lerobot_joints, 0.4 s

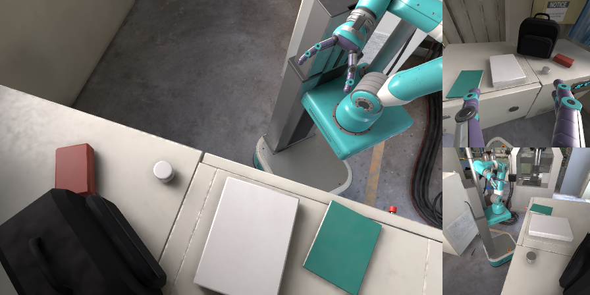R joints 155 -33 120 30 113 -42, 40 -240 298, 42 -82 -39, -86 -49 11, 106, tips 0 -63 122, 10 62 123, -10 62 123. Torso joints 493. Camera 332 -645 909, -35 16 -92, 43 90 -1
{"j1.pos": 154.8, "j2.pos": -33.0, "j3.pos": 120.3, "j4.pos": 29.8, "j5.pos": 113.1, "j6.pos": -42.2, "grip.pos": 100, "thumb_x.pos": 0.0, "thumb_y.pos": -63.4, "thumb_z.pos": 122.3, "index_x.pos": 9.7, "index_y.pos": 62.3, "index_z.pos": 123.3, "middle_x.pos": -9.7, "middle_y.pos": 62.3, "middle_z.pos": 123.3, "t1.pos": 493.0}

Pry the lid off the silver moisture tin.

{"j1.pos": 146.5, "j2.pos": -31.0, "j3.pos": 118.4, "j4.pos": 32.0, "j5.pos": 102.3, "j6.pos": -31.8, "grip.pos": 100, "thumb_x.pos": 0.0, "thumb_y.pos": -63.4, "thumb_z.pos": 122.3, "index_x.pos": 9.7, "index_y.pos": 62.3, "index_z.pos": 123.3, "middle_x.pos": -9.7, "middle_y.pos": 62.3, "middle_z.pos": 123.3, "t1.pos": 493.0}
